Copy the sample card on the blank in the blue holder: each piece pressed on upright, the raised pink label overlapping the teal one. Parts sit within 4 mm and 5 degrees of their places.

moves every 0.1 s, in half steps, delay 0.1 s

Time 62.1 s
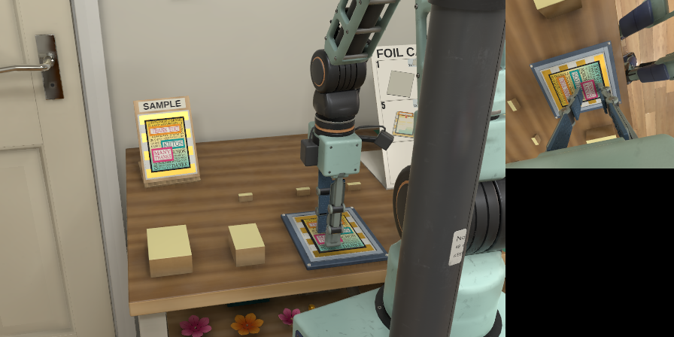C525 R531631464500600500520500402036e550493411

R502496500
hold
hold
hold
R500500502500500500472
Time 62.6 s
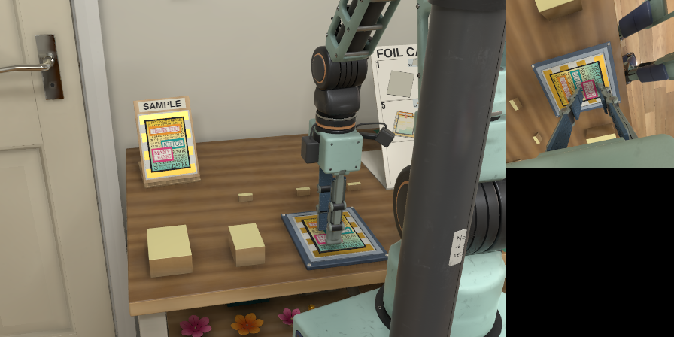C525 R532630464500600500520500402036e551493411

hold
R500500500
hold
hold
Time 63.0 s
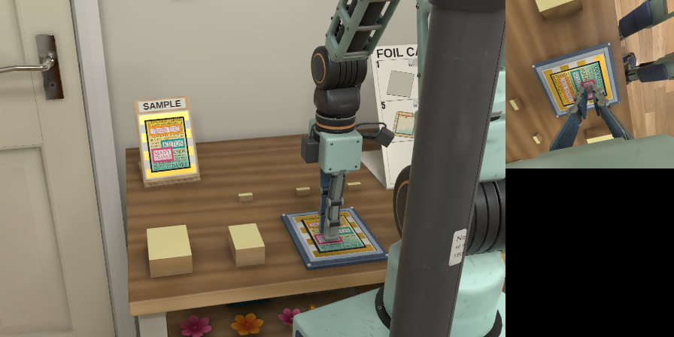C525 R532630464500600500520500402005e551493411

hold
R500504500
R500510500
R500514500
R500514500
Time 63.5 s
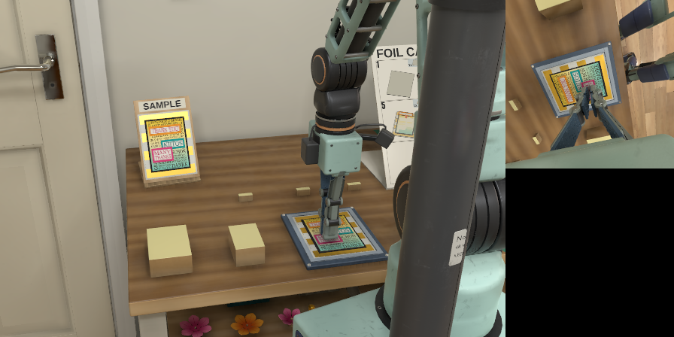C525 R532631464500600500520500402005e550493412

R500508500
hold
hold
R500496500
R500484498
